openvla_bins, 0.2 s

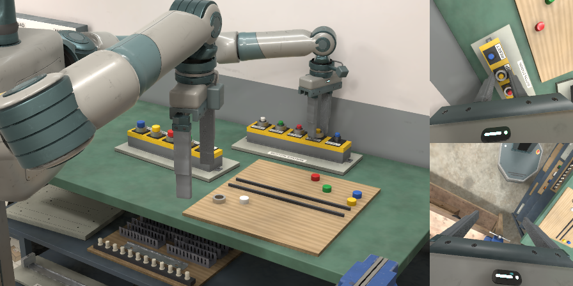R -32 51 1211, 0 92 38, 25 -37 89, 128. L 291 -35 2023, 0 93 37, -76 24 -60, 39. Base. Camera 820, 0 -92 -38

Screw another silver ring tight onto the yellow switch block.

128 128 128 128 128 128 255 128 128 128 128 128 128 78 128 128 128
